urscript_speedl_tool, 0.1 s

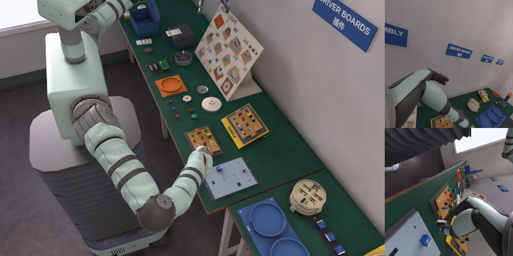R 56 991 681, 48 85 21, -34 -4 94, 2, tips 13 28 104, 14 49 105, 6 37 54. L 69 561 1014, 19 44 -88, -98 -1 -22, 81, tips 13 10 103, 18 -89 104, 3 -89 105. Base. Camera 1056, -1 76 65, 100 1 0

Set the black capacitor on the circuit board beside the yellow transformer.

speedl(in_tool([-0.023, 0.129, 0.028, 0.62, -0.04, 1.00]), a=5) # right
rq_move(255) # right
set_thumb([0.000, 0.000, 0.000]) # right
set_index([0.000, 0.000, 0.000]) # right
set_middle([0.000, 0.000, 0.000]) # right
speedl(in_tool([0.000, 0.000, 0.000, 0.00, 0.00, 0.00]), a=5) # left
rq_move(0) # left
set_thumb([0.000, 0.000, 0.000]) # left
set_index([0.000, 0.000, 0.000]) # left
set_middle([0.000, 0.000, 0.000]) # left
set_base([0.000, 0.000, 0.00])
